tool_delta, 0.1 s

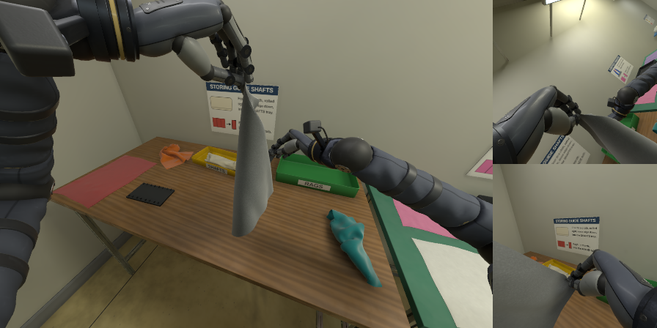R 85 258 450, -67 66 33, 12 -34 93, 0, tips 14 44 124, 20 51 126, 7 52 126, -12 47 122, -28 49 109. L -12 35 285, 51 69 51, -70 68 -23, 0, tips 15 -47 121, 21 -59 126, 3 -53 125, -13 -50 122, -28 -52 110. Base. Head 0 34. Camera 1386, 0 56 83, 100 0 0

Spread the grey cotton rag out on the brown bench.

R492514480505492487500t505532483i499481491m498488494r500500500l500501500 L522499506497506508500t504478488i499519493m502507496r500500500l500500500 B500500500 E500500
